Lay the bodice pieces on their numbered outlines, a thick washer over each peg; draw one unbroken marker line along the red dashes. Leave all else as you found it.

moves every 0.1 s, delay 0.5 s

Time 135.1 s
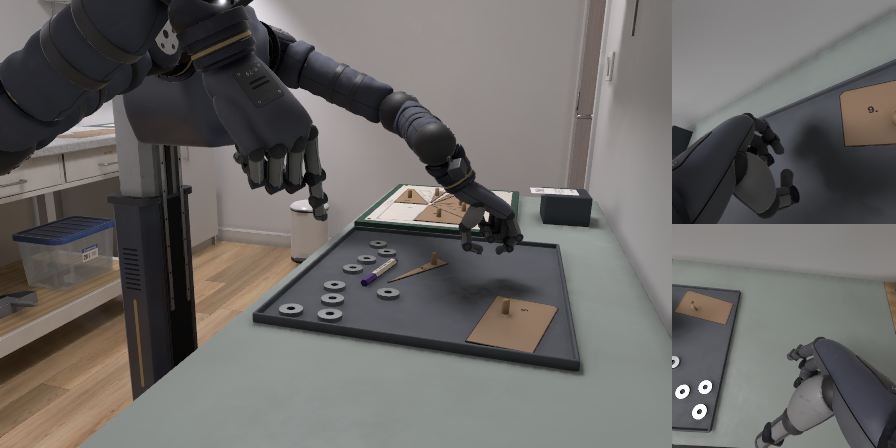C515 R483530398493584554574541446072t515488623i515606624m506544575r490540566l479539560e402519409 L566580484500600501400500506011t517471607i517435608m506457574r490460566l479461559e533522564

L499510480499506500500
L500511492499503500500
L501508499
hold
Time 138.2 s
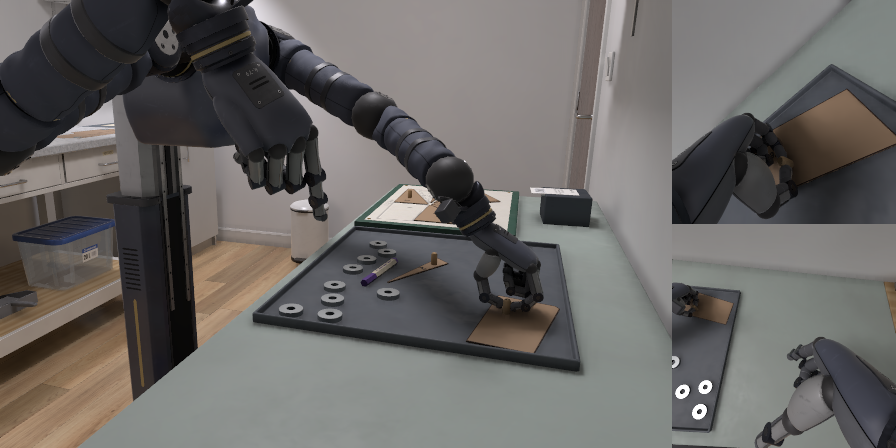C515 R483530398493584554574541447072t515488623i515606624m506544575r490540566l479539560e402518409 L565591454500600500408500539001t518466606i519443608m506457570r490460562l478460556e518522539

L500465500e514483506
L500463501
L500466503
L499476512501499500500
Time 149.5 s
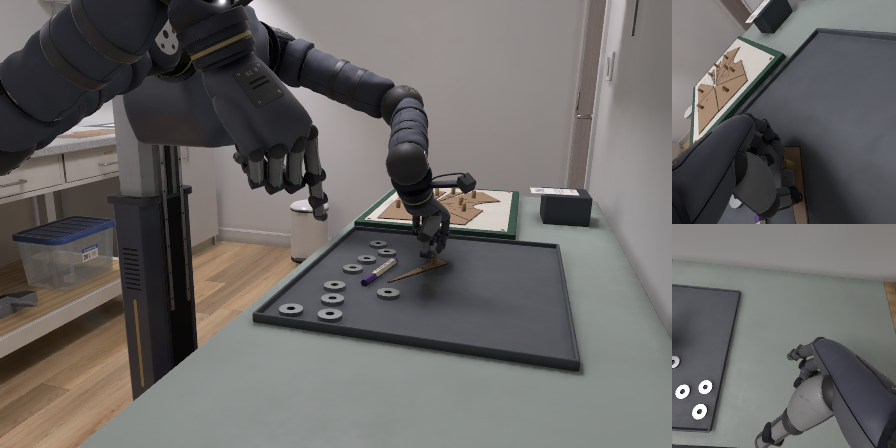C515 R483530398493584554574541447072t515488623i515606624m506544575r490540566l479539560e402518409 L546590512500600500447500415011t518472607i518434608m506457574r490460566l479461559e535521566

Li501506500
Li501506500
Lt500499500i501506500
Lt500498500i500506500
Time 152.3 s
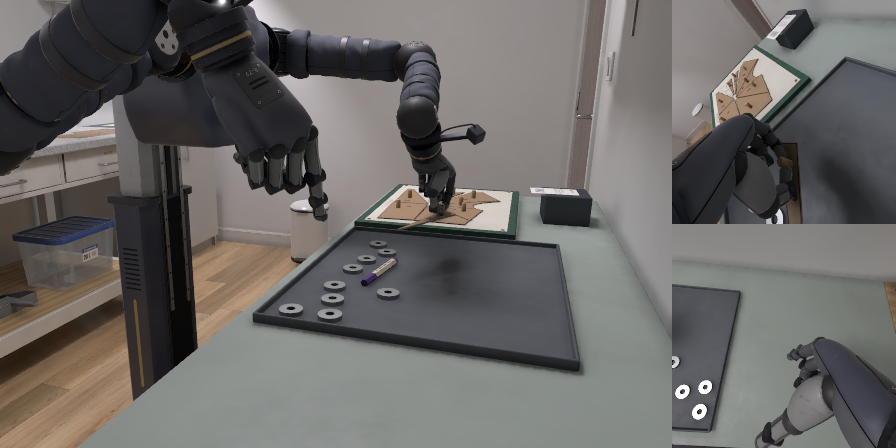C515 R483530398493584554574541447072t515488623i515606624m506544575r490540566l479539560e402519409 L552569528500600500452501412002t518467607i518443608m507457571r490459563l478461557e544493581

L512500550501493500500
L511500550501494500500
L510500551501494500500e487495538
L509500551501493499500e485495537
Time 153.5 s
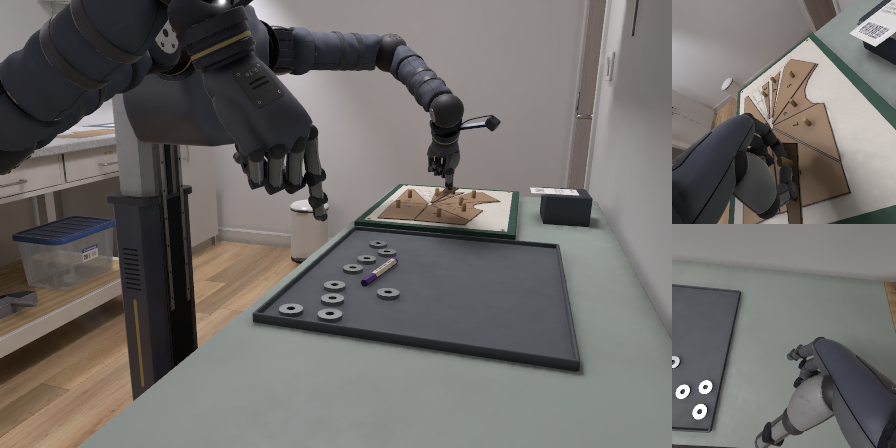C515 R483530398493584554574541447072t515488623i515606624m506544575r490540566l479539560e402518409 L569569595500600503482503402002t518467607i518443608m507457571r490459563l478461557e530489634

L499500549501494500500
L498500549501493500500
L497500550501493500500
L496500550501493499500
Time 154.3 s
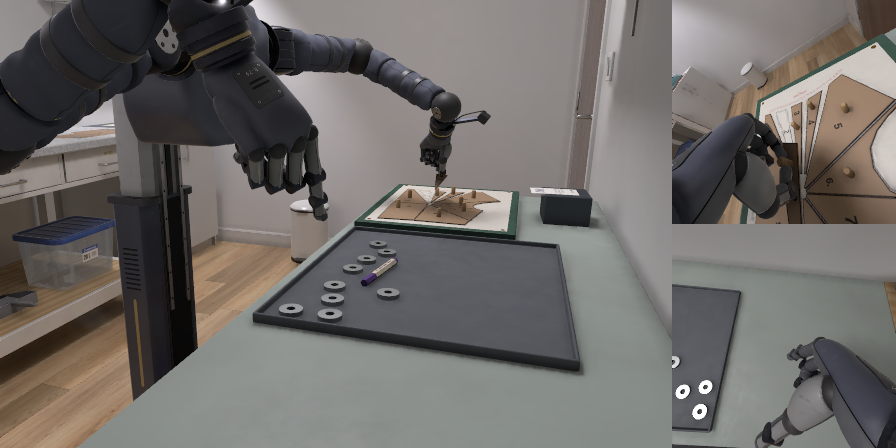C515 R483530398493584554574541447072t515488623i515606624m506544575r490540566l479539560e402518409 L571569639499600504503504400002t518467607i518443608m507457571r490459563l478461557e511491655

L496510527
L498518516501498499500
L498527507
L500530501500499500500
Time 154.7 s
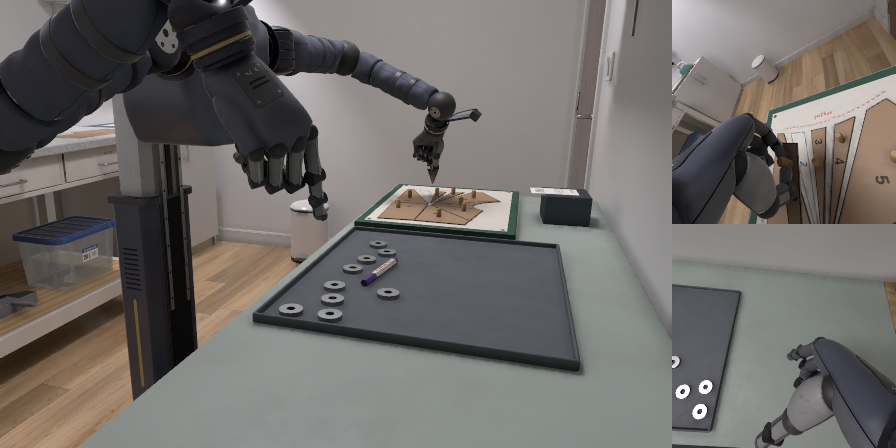C515 R483530398493584554574541447072t515488623i515606624m506544575r490540566l479539560e402518409 L569569661499600505513505401002t518467607i518443608m507457571r490459563l478461557e503491661

L500524499
L500516499
L499507500
hold
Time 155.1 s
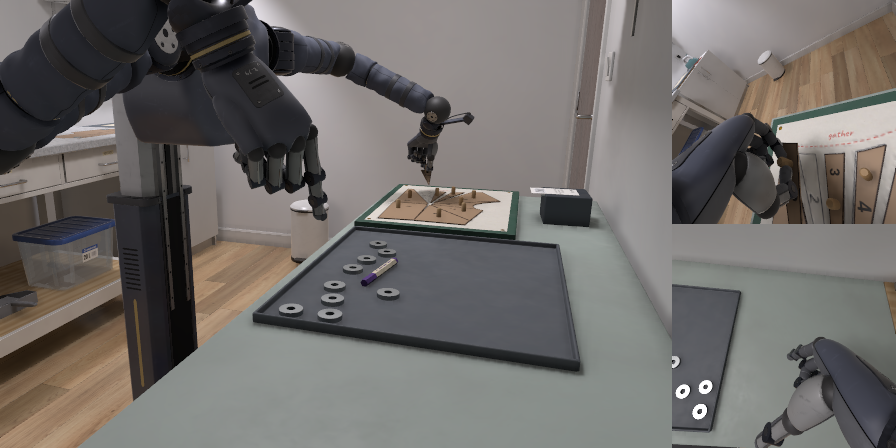C515 R483530398493584554574541446072t515488623i515606624m506544575r490540566l479539560e402518409 L567575671499600505518505402002t518467607i518443608m507457571r490459563l478461557e503492661

hold
hold
L501503499499502501500
L502506499499504501500
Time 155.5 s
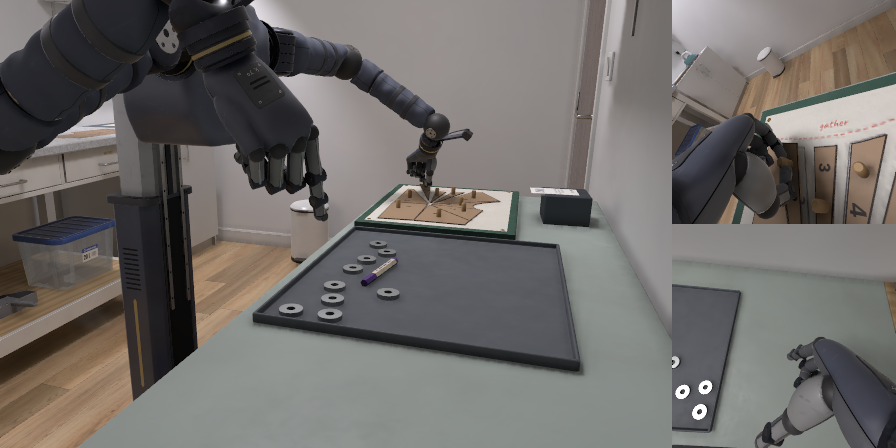C515 R483530398493584554574541447072t515488623i515606624m506544575r490540566l479539560e402518409 L567585671499600505518505402002t518467607i518443608m507457571r490459563l478461557e506494658

L501506499499503501500
L500505500
L500503500
hold
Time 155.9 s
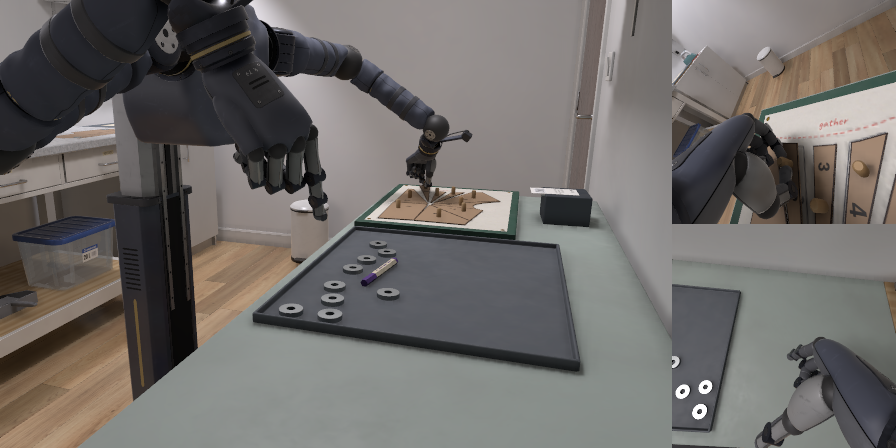C515 R483530398493584554574541447072t515488623i515606624m506544575r490540566l479539560e402518409 L567585671499600505518505402002t518467607i518443608m507457571r490459563l478461557e506494658

hold
hold
L500496500
L500493500
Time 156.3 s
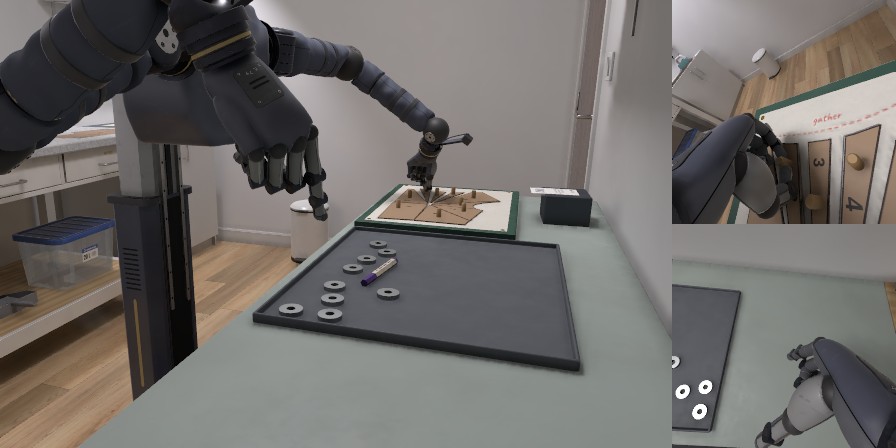C515 R483530398493584554574541447072t515488623i515606624m506544575r490540566l479539560e402518409 L567587671498600504514504401002t518467607i518443608m507457571r490459563l478461557e507495658

L500495500500499500500
L500499501500498500500
L500502501
L500504500
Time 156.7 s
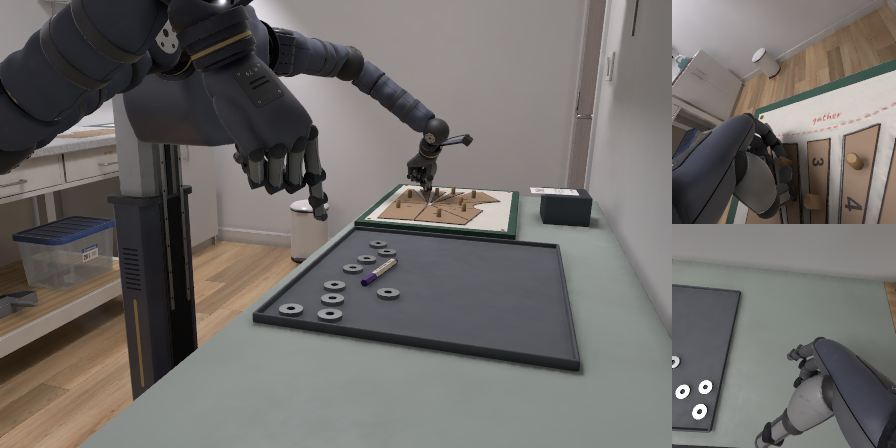C515 R483530398493584554574541447072t515488623i515606624m506544575r490540566l479539560e402518409 L567587670498600504514504401002t518467607i518443608m507457571r490459563l478461557e507494658

L500504500
L499503500
hold
hold
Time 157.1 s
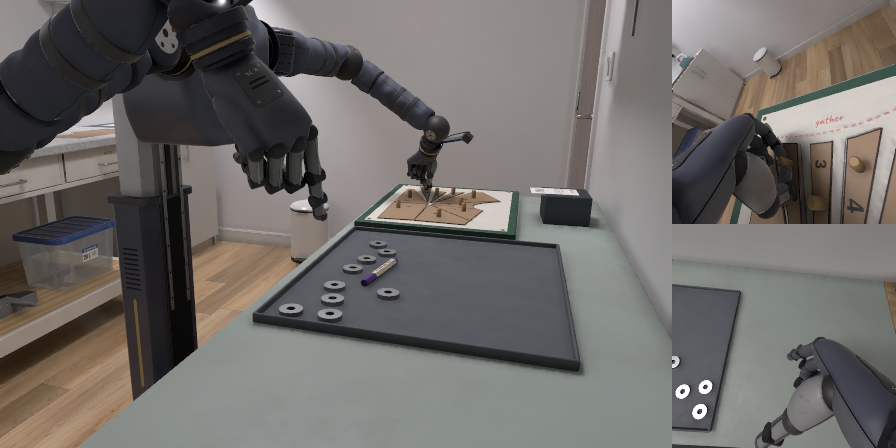C515 R483530398493584554574541447072t515488623i515606624m506544575r490540566l479539560e402518409 L567586671498600504516504401002t518467607i518443608m507457571r490459563l478461557e507494658

hold
L500500500i500501500
Li500501500
Lt500502500i500498500
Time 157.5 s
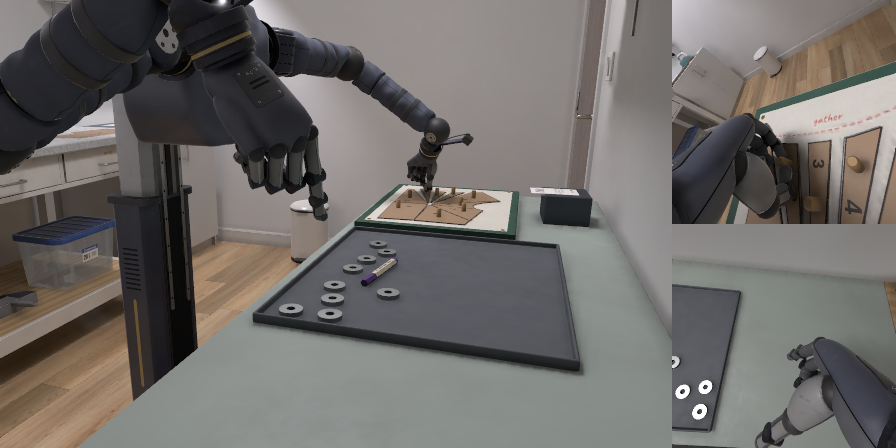C515 R483530398493584554574541447072t515488623i515606624m506544575r490540566l479539560e402518409 L567587671498600504516504401002t518467607i518443608m507457571r490459563l478461557e507495658

Lt500503500i500497499
Lt500505500i500496499
Lt500505501i499493500m500500501r500500501l500500501
Lt500502500i499494500m500500502r500500502
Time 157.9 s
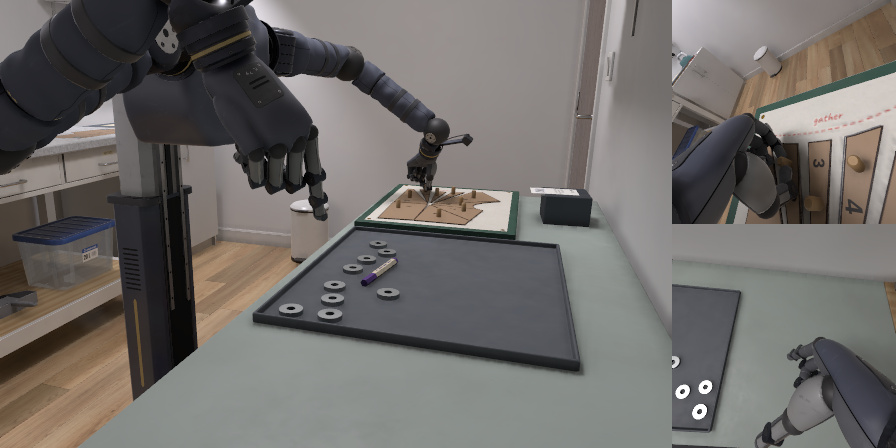C515 R483530398493584554574541447072t515488623i515606624m506544575r490540566l479539560e402518409 L567587671498600504516504401002t518467607i518443609m507457571r490459563l478461557e507495658

Ll500500502
Lm500500502r500500502
L500501500t500499500r500501501
hold
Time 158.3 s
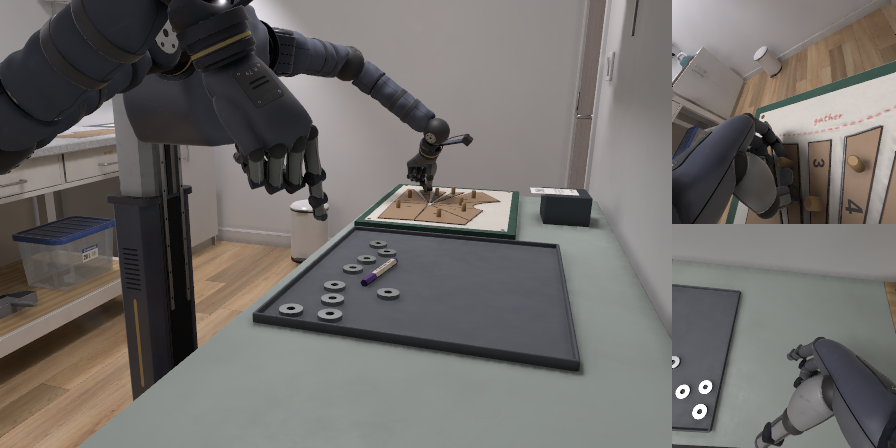C515 R483530398493584554574541447072t515488623i515606624m506544575r490540566l479539560e402518409 L567587671498600504516504401010t518472607i518438608m507457571r490459563l478461557e507495658

Ll501500500
hold
Lr500500501
hold
hold
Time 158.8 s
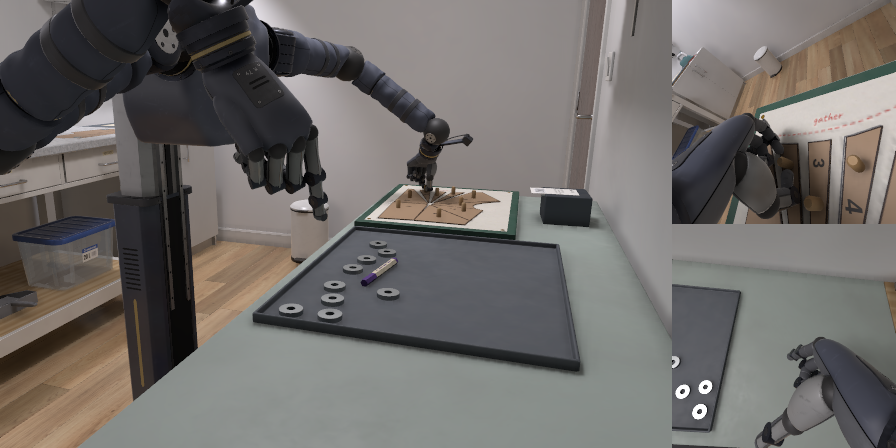C515 R483530398493584554574541447072t515488623i515606624m506544575r490540566l479539560e402518409 L567588671498600504516504401012t518472607i517434608m507457574r490460566l478461559e507495658

L500495500
L500490500t499504500i499496500
L500485499t498512501i498488499
L501484496500501500500i499488500
L504488489500504499500t499509500
L506495482499507499500t500504500
L507499474499509499500
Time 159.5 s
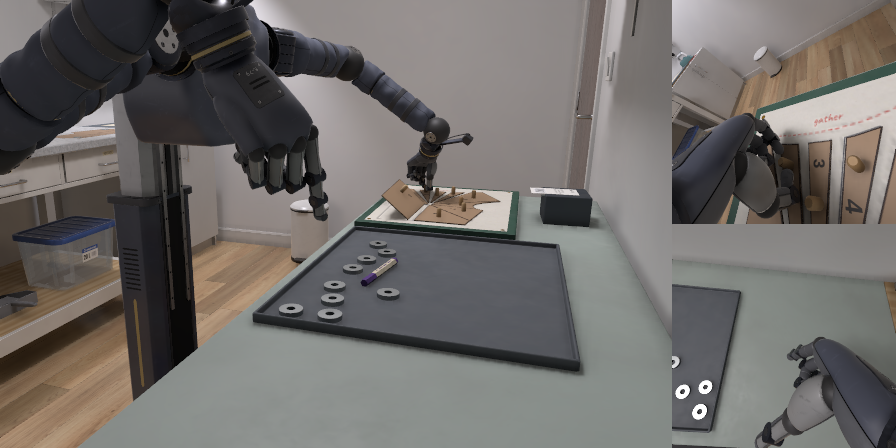C515 R483530398493584554574541447072t515488623i515606624m506544575r490540566l479539560e402518409 L567585671498600504516504401012t517472607i517433608m507457574r490460566l479461559e507494658

L508500469499510499500
L507500467499511499500
L506500467499511499500e507498496
L503500467498511499500e506498497
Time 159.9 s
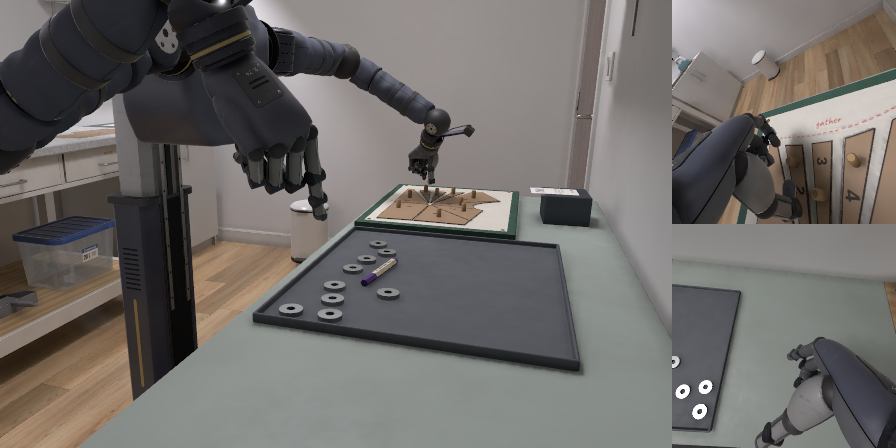C515 R483530398493584554574541447072t515488623i515606624m506544575r490540566l479539560e402518409 L569581666499600503510503401030t516485607i516421608m507457574r490460566l479461559e505493659

L502500467498511498500e505498497
L500500466499511498500
L499500465499511499500
L497500465498511499500
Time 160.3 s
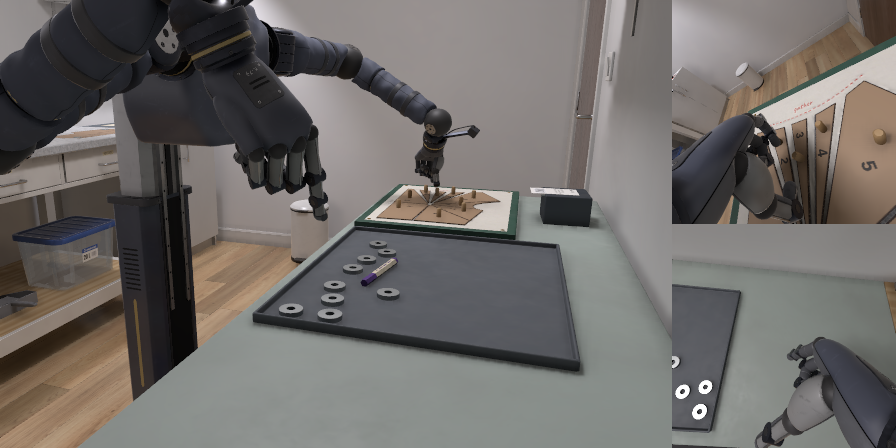C515 R483530398493584554574541446072t515488623i515606624m506544575r490540566l479539560e402518409 L572581652501600502494502400031t516485608i516421608m507457574r490460566l479461559e508493658

L496500465498511499500
L494500465499511499500
L492500465499512499500
L491500464498512499500e508499494
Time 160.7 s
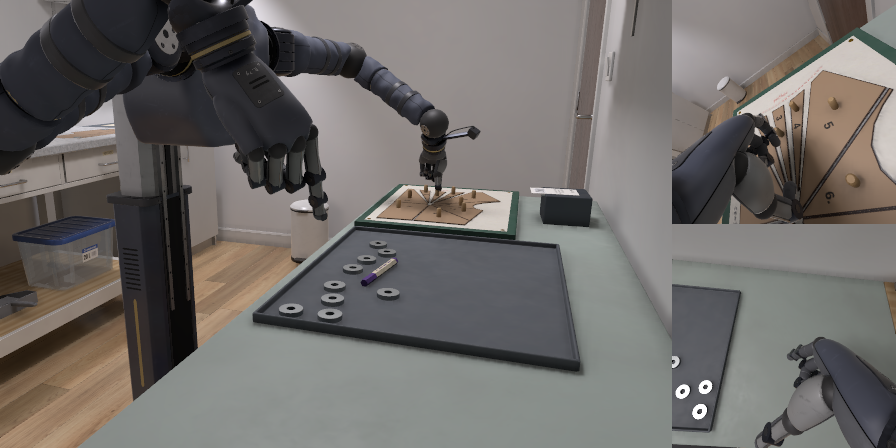C515 R483530398493584554574541446072t515488623i515606624m506544575r490540566l479539560e402518409 L572580637503600500477501403031t516485608i516421608m507457574r490460566l479461559e510493656

L490500463498511498500e510499492
L488499463499511498500e510500492
L485500463499511499500e511502490
L484500463499511499500e512503489
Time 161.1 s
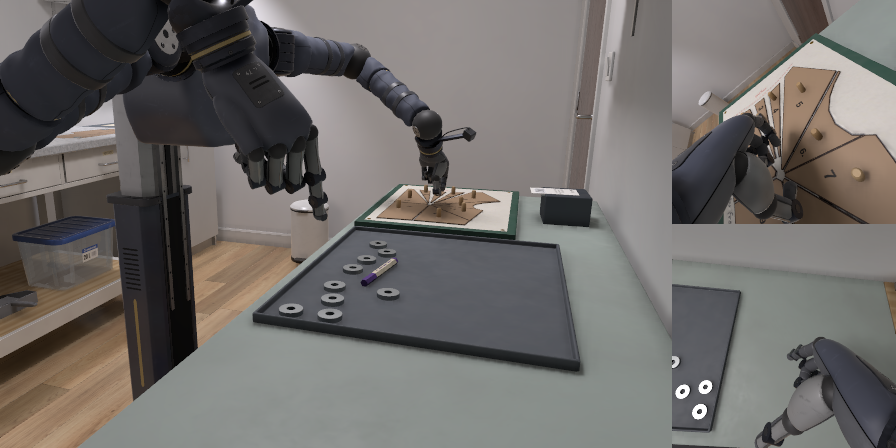C515 R483530398493584554574541447072t515488623i515606624m506544575r490540566l479539560e402518409 L569580621505600497461499408031t516485608i516421608m507457574r490460566l479461559e513494654

L483500463499511499500e513504487
L482500462498511499500e514504485
L480500461498511499500e516502483
L478500461499511499500e517505481
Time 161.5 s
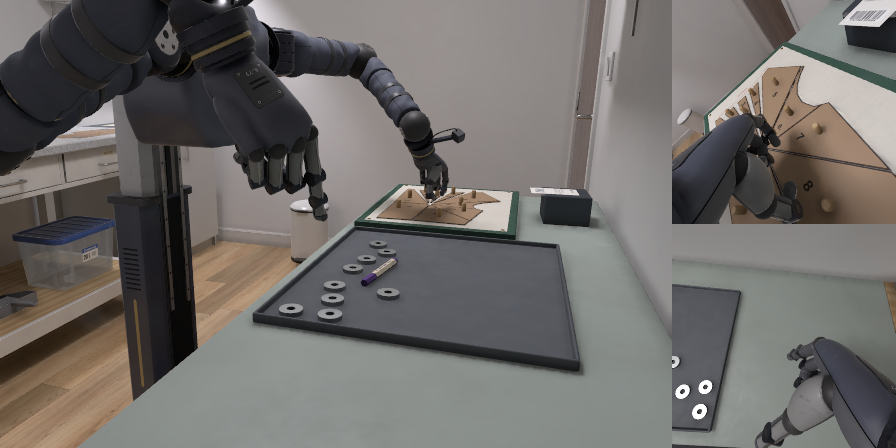C515 R483530398493584554574541447072t515488623i515606624m506544575r490540566l479539560e402518409 L564580605506600494446499416031t516485608i516421608m507457574r490460566l479461559e517494650

L477500461499511499500e518506477
L475500461498511499500
L473501460498511499500e515517475
L472500460499512499500
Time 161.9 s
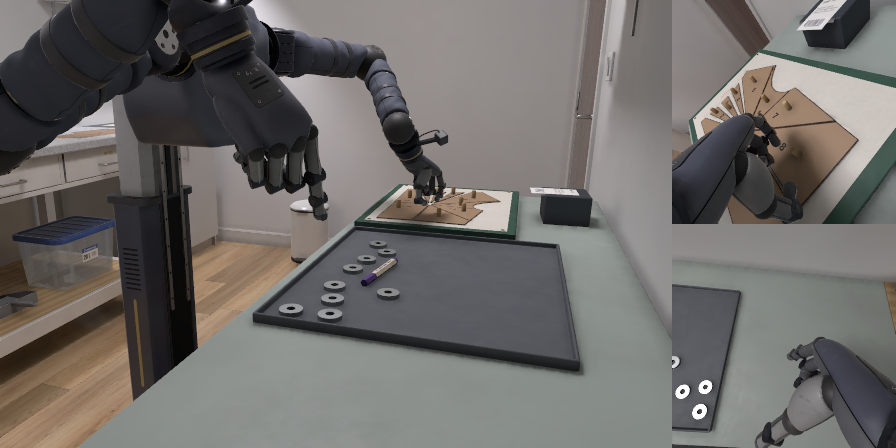C515 R483530398493584554574541446072t515488623i515606624m506544575r490540566l479539560e402519409 L554580586507599491431499428031t516485608i516421608m507457574r490460566l479461559e524495643

L471500460499512499500
L469500459499511499500
L468500459498510499500e515516455
L470501463498510499500
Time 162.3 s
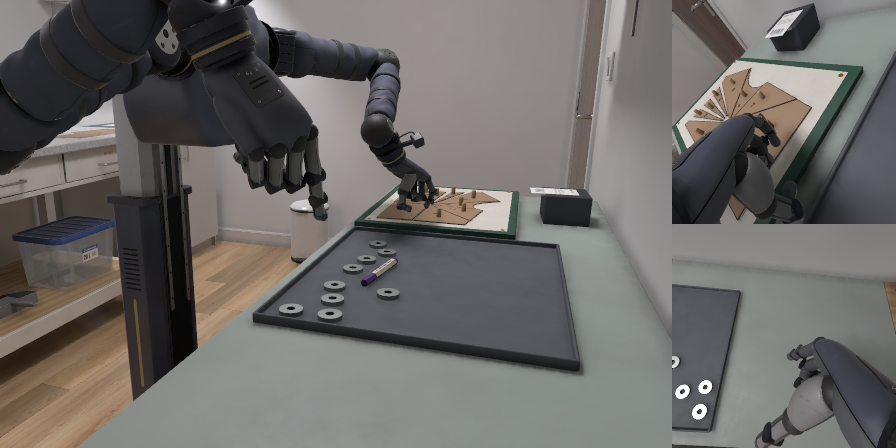C515 R483530398493584554574541447072t515488623i515606624m506544575r490540566l479539560e402519409 L545580570507599488421499439031t516485608i516421608m507457574r490460566l479461559e531500632

L473503469499509499500
L481509479500506500500
L489514488500503500500
L496514495e500507491
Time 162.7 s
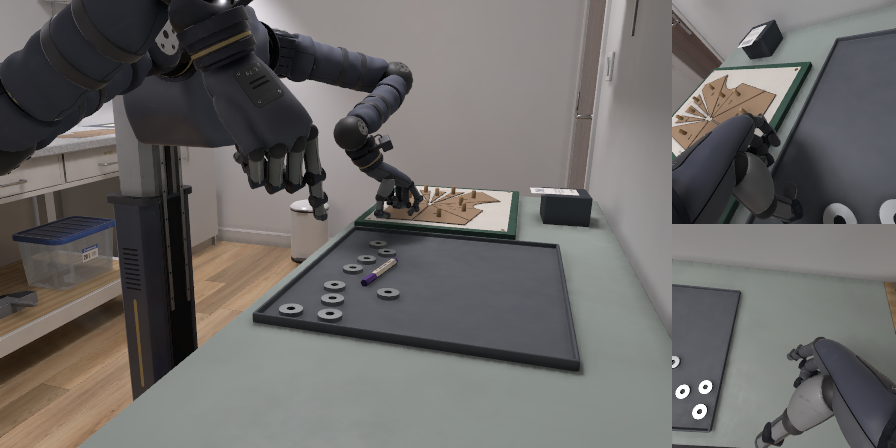C515 R483530398493584554574541446072t515488623i515606624m506544575r490540566l479539560e402518409 L531580553507599485412499453031t516485608i516421608m507457574r490460566l479461559e538507615

L499511499
hold
hold
hold
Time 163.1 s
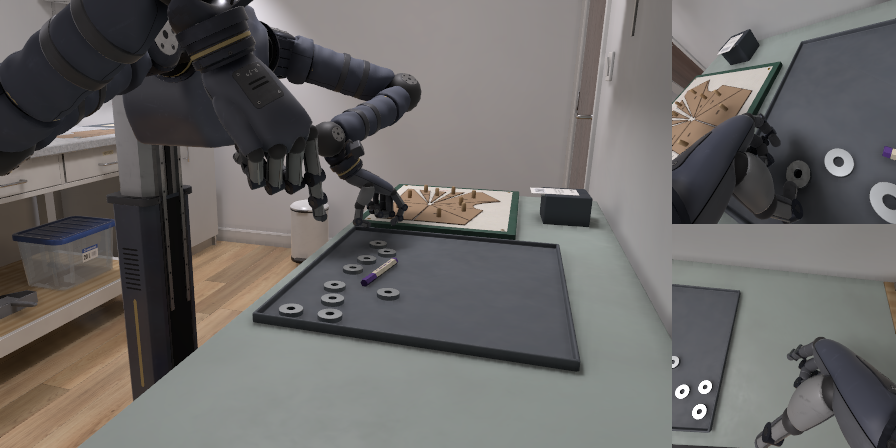C515 R483530398493584554574541447072t515488623i515606624m506544575r490540566l479539560e402518409 L522584542506599484408500462031t516485608i516421608m507457574r490460566l479461559e539515603

L500507500
L500514500
L499516500
L500514500
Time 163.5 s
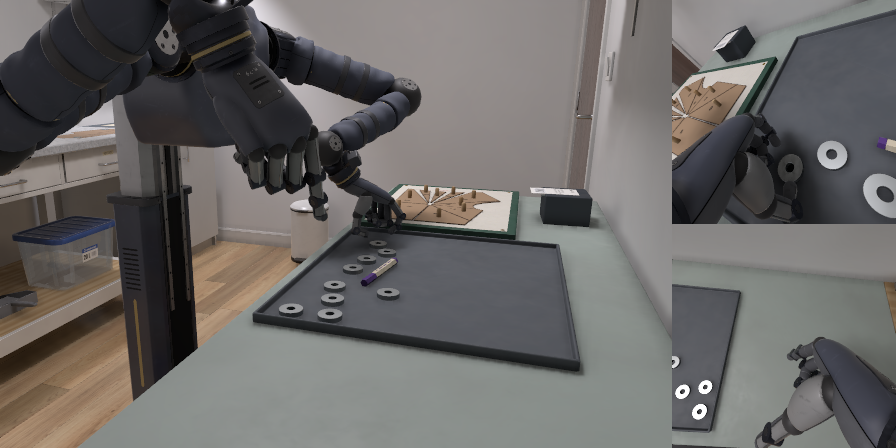C515 R483530398493584554574541447072t515488623i515606624m506544575r490540566l479539560e402518409 L522587542506599484408500462031t516485608i516421608m507457574r490460566l479461559e539516601

L500508500e497508503
hold
hold
hold
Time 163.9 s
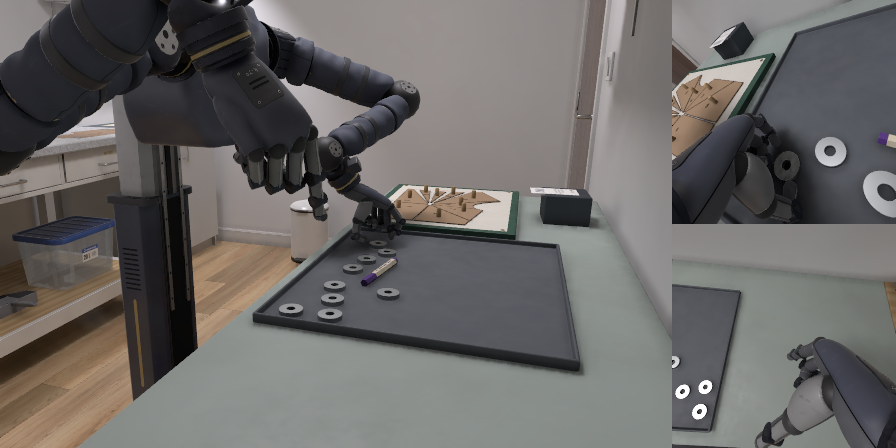C515 R483530398493584554574541447072t515488623i515606624m506544575r490540566l479539560e402519409 L522591542506599484408500462031t516485608i516421608m507457574r490460566l479461559e538518601

Lt500496500i500505500
L500503501500500499500t500496499
Li500505499
Lt501494500i501505500
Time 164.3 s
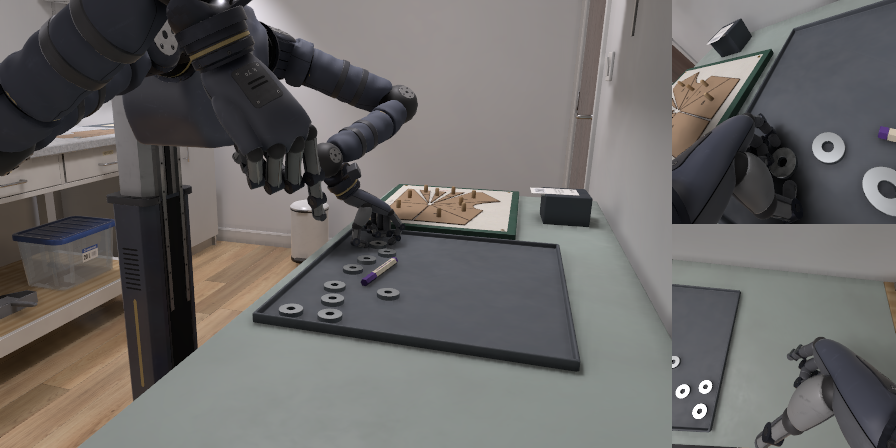C515 R483530398493584554574541447072t515488623i515606624m506544575r490540566l479539560e402519409 L522593542506599484408499462030t516484607i516421608m507457574r490460566l479461559e537520602

Li500505500
Lt500496500i500505500
Lt499501500i500501500
Lt499499500i500502499m500500499r500500498l500500499
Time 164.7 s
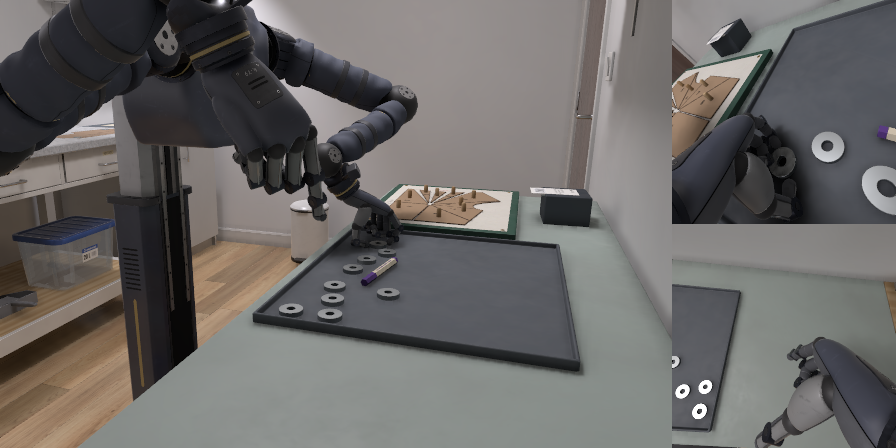C515 R483530398493584554574541447072t515488623i515606624m506544575r490540566l479539560e402519409 L522593542507598484407500462025t516482606i516426608m507457574r490460566l479461559e537520602

Lt499498500i500503499m500500497r500500497l500500497
Lt500497500
L500498500t500496499i501504499m500500497r500500497l500500497
L501492501i501505499m500500497r500500497
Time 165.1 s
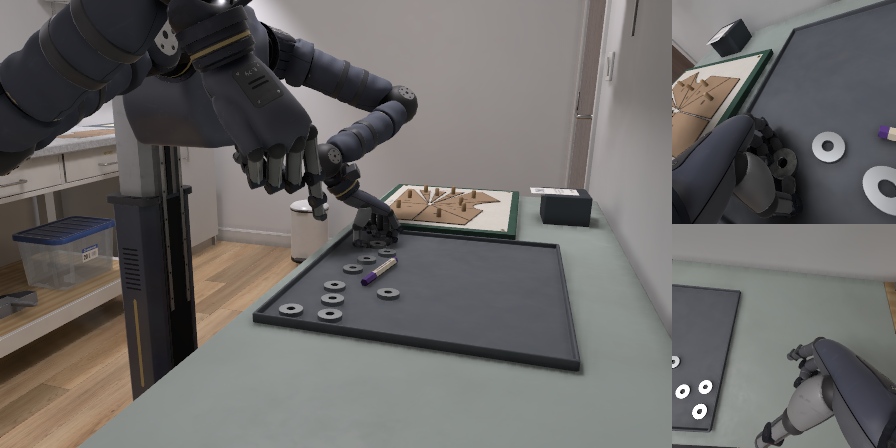C515 R483530398493584554574541447072t515488623i515606624m506544575r490540566l479539560e402519409 L522593542507598484408500462022t517480606i517430607m507457574r490460566l479461559e537520602

L501482500m500500497r500500497l500499498
L500472500t499499500i500504499m500500497l500499498e505486503
L502470503m500499498r499499499l500499499e505482506
L506477509500498500500
L513487518500494500500t500498499r500499500
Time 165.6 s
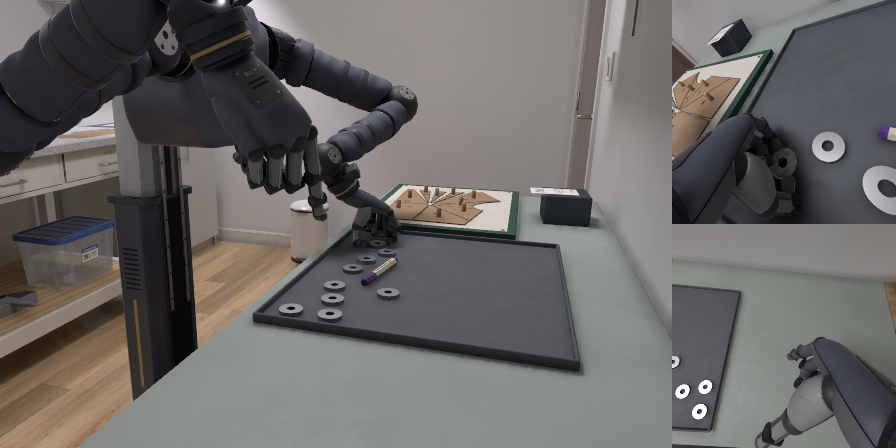C515 R483530398493584554574541447072t515488623i515606624m506544575r490540566l479539560e402519409 L522592542507598484407500462020t517478606i517430608m507457570r491460562l479461555e537520602

L521495530500490500500
L525499540500488500500i501505499r500499499e490484544
L526500546500486500500t500497498i501505498m500500499l500500499e485483547
L524500549500485500500m500500498r500499498e480485547
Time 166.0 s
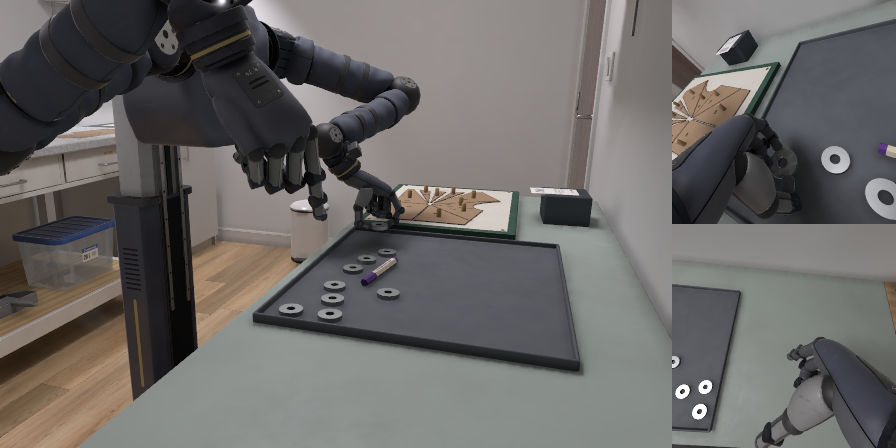C515 R483530398493584554574541447072t515488623i515606624m506544575r490540566l479539560e402518409 L523580544507598484408500461020t517478607i517430608m507456567r490460560l478459554e539514605

L520500550500485500500t500497499e477485546
L516500550500485500500t500499500i501504499e475486541
L512500550500484500500m500500501r500500501l501500501
L508500550500484500500i500503499m500500502
